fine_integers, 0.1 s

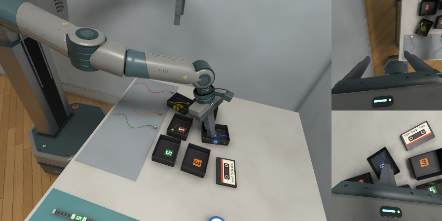R 898 -325 821, 33 -4 -94, -55 -82 -16, 0. L 683 106 1084, 0 0 -100, 0 -100 0, 128. Camera 779 -852 1397, -9 72 -69, 98 19 7
89839,-32475,82082,-28892,9175,-5132,0,68279,10618,108421,-31400,-11,42,12800

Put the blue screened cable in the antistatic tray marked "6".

89898,-32444,82101,-28179,10702,-5078,0,68276,10605,108425,-31398,-16,23,12800
